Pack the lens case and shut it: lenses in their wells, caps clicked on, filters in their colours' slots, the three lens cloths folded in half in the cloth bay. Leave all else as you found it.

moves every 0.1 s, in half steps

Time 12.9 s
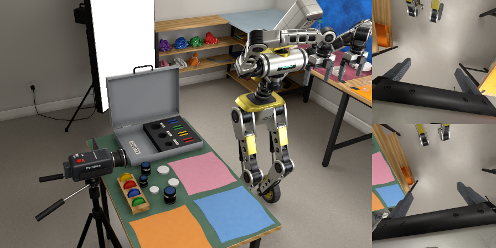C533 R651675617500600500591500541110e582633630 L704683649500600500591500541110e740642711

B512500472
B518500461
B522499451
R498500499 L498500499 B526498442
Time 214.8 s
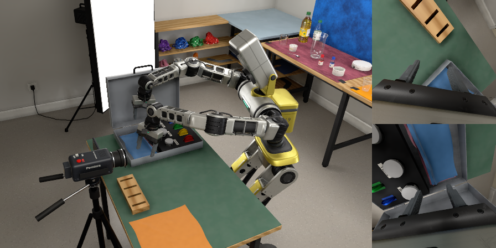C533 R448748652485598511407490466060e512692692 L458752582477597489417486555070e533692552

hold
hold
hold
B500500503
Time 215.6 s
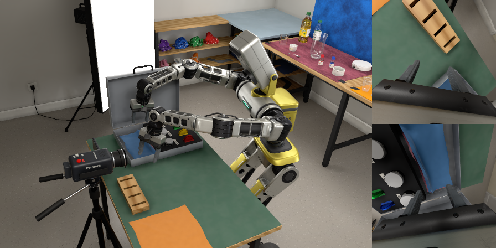C533 R447748638484598510410489458060e508692685 L463752568478597487414487549070e539692547

R500500497 B500500558
B500500566
B500500571
R501500498 L501498498 B500500574
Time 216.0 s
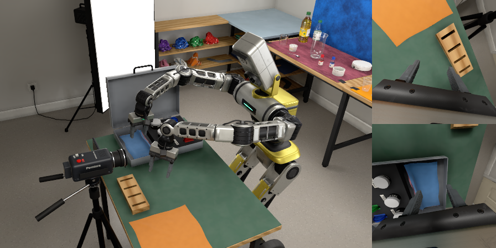C533 R449748606482598507420490441060e500692665 L479752541481597483406487530070e557692536

B500500576
R500500500500498500500 B500500575
B500500571
B500500565
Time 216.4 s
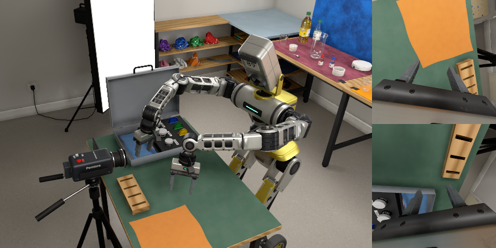C533 R458748572481598503436490424060e495692640 L503752515485597479401487508070e580692527

B500500558
L499500502498500499500 B500500549
B500500538
R499500502 B500500526
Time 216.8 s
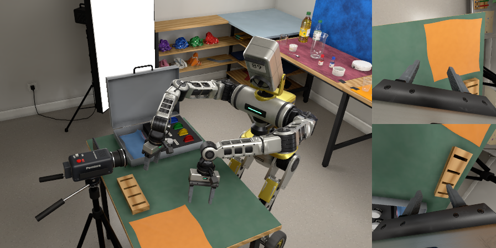C533 R468748552481598500447490416060e495692623 L520752502489597477401487495070e596692525

R498500503 L499500502 B500500513
R498500503500502500500 L496500502
hold
hold
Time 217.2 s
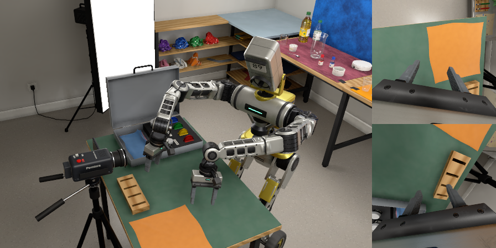C533 R469748551481598500447490416060e495692621 L521752501489597477401487494070e598692525

hold
R500500500 L498504499500508500503
L496510499498516499507
L492514497497524498500
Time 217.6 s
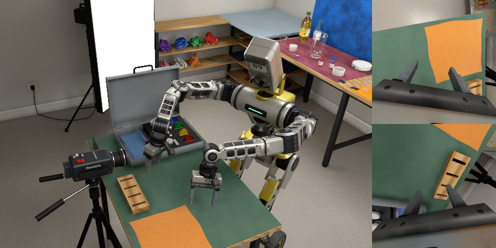C533 R469748551481598500447490416060e495692621 L520753501488597477401488502077e598693524

L491518498497530498504
L490520497497532498500
L490520497496534499505
L491520498496534499500
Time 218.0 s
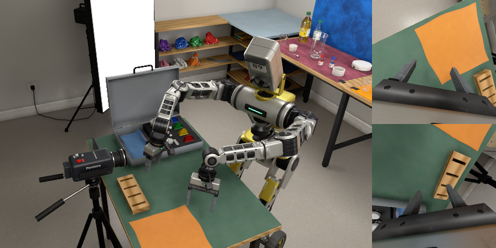C533 R469748551481598500447490416060e495692621 L518757500483596478404490527086e598696524

L491520498497532498504
L491520496497532498500
L490520497497534498504
L491520498497534498500
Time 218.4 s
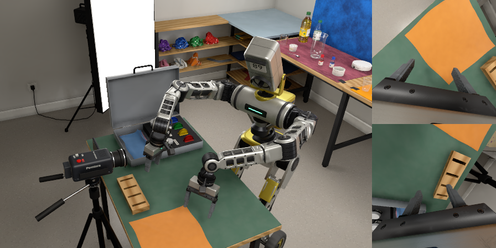C533 R469748551481598500447490416060e495692621 L516762500480596480414493550094e597699523

L490518497496532499505
L491520498496532499500
L491520498497534498504
L491520498497534498500
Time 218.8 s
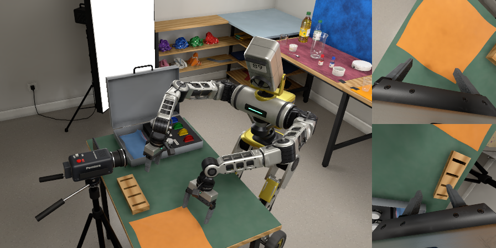C533 R469748551481598500447490416060e495692621 L514766499477596483429495570103e597703523

L491520498497532498504
L491522498496532499500
L490528497496532499503
L491536498497530498500
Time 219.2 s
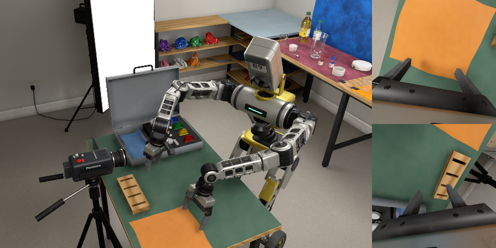C533 R469748551481598500447490416060e495692621 L512771499474596486448498585110e596707524

L493544500497526498500
L496540499497516500500
L498530499
L501520498
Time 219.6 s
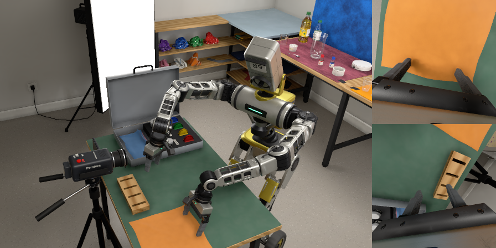C533 R469748551481598500447490416060e495692621 L511779499473596487457500590110e594712525

L500514500
L500510500
L500510500
hold
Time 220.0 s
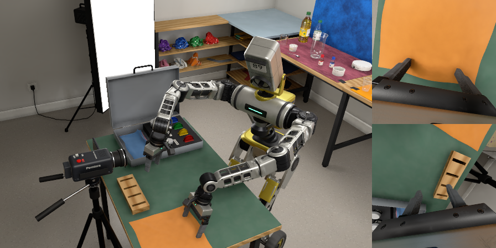C533 R469748551481598500447490416060e495692621 L511781499473595487456500590110e594713525

hold
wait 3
L505506504
L510506507
L517506510501500498500
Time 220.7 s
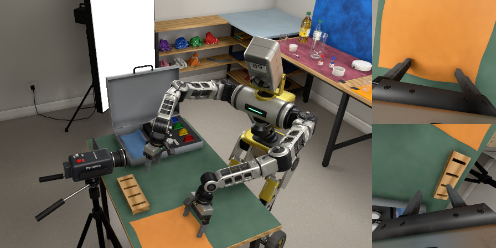C533 R469748551481598500447490416060e495692621 L512781499473595487457500590110e595713524

L522506514
L528506516
L533506520
L534506521
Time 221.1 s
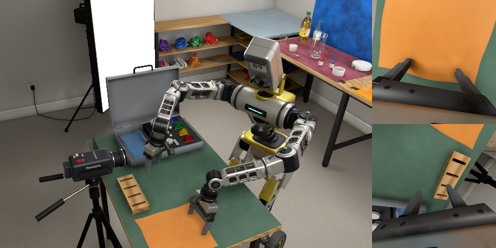C533 R469748551481598500447490416060e495692621 L518781503473595487457500590110e601711520

L536506519
L536506519
L534506521
L534506521e523484490
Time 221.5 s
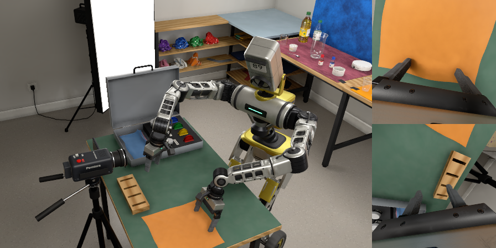C533 R469748551481598500447490416060e495692621 L524781507473595487457500590110e607708517

L533504520e524484491
L536504519
L536504519
L533504520
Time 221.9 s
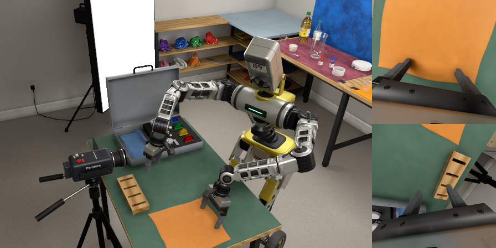C533 R469748551481598500447490416060e495692621 L531781511473595487457500590110e613705515

L533504520
L534504521
L534504521
L533504520
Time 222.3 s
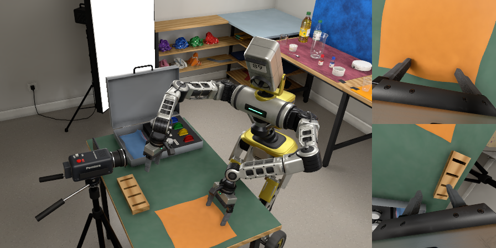C533 R469748551481598500447490416060e495692621 L537781515473595487457500590110e619704513

L533504520
L534504518
L534504518
L534504521
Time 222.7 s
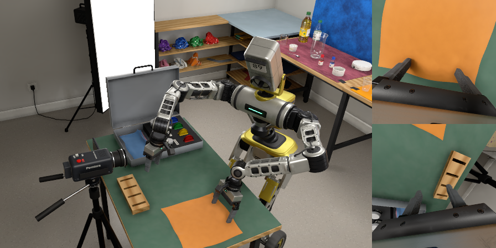C533 R469748551481598500447490416060e495692621 L544781519473595487457500590110e624703512

L534504521
L533504520
L533504520e518492499
L534504521
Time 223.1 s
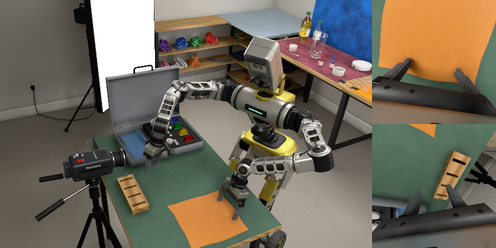C533 R469748551481598500447490416060e495692621 L550781523473595487457500590110e629702512

L536504519
L534504518
L533504520
L531504518
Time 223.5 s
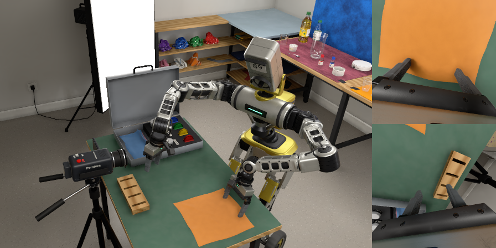C533 R469748551481598500447490416060e495692621 L556781527473595487457500590110e634701511

L528504516
L522504514
L517504510
L512504507
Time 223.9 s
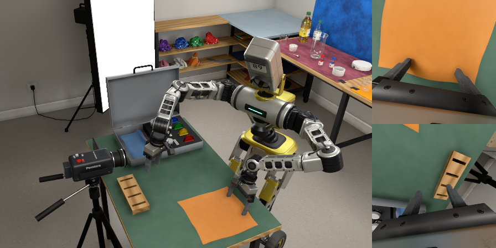C533 R469748551481598500447490416060e495692621 L560781529473595487457500590110e637702511

hold
hold
hold
R507502500502502501500 L504496501501498498497
R516504499503504502500 L503486500502496497495
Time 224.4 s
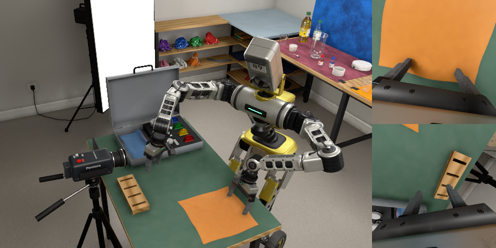C533 R470748551480598501446490416060e495692621 L561780529474596487456500590104e638702511

R524506498505508504500 L498474496504492495500
R530508497506510502500 L496468492506488495495
R536510495504510501500 L494470485508480496500e499482502
R539510494504510501500 L494478478511472496496e493484502
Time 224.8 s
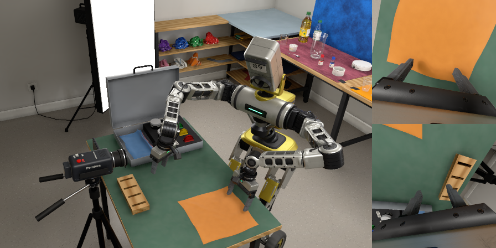C533 R477750550479598506441492420060e497692618 L560774527478597489445497584095e637698512

R536510495503512500500 L491484476511468496500
R538512493501510498500 L491490476511466496496
R543514492500512497500 L492494474511466496500
R550516490500514497500 L492496474511466496496
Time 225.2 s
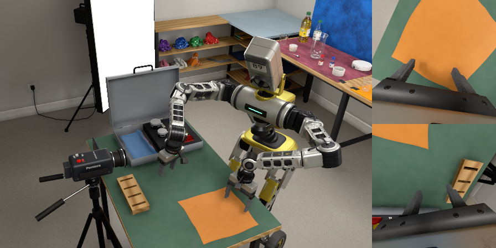C533 R486753548481598509433493426060e499692616 L558772521484598493426493567087e635697512

R554518488501514498500 L491494476511466496500
R556518489501514498500 L491494476511466496496
R556516489500514497500 L494494475511468496500
R556516489501516496500 L492494474511468496496
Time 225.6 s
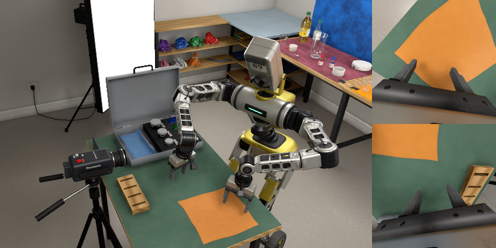C533 R498757546483598511426495433060e502693612 L556771516489599498411491545079e633698512

R554518488501516496500 L491494476511466496500
R553518490500514497500 L491494476511466496496
R553516490500514497500 L491494476509466494500
R553516490500514497500 L491496476511468496496
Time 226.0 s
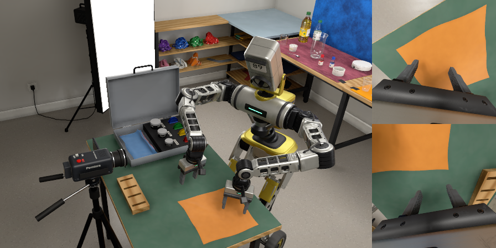C533 R510760544487598513418497442060e505695608 L554769510492600504402491520071e629699512

R544514491501512498500 L491496476511468496500
R533510492501508498500 L491494476511466496496
R529510494500508497500 L490494477511466496500
R529510494500508497500 L491496476508466496497
